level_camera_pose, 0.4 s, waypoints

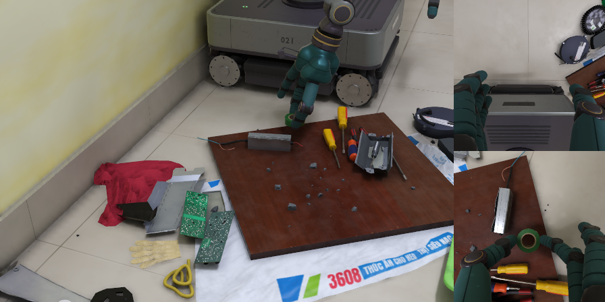R 189 870 1629, -32 95 0, 2 1 100, 55, tips 0 -45 232, 37 131 230, 0 38 234, -37 127 231. L 683 625 1958, 0 100 0, -39 0 -92, 202, tips 0 120 232, 37 -117 234, 0 -117 234, -37 -117 234. Camera 963, -1 52 85, 100 3 0
R547717657468595500502501600055t500500500i500500500m500500500r500500500 L671656740500600500461500408202t500500500i500500500m500500500r500500500

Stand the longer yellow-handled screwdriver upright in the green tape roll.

R540707652469595491473500596041t500506499i500494502m500491498r500497501
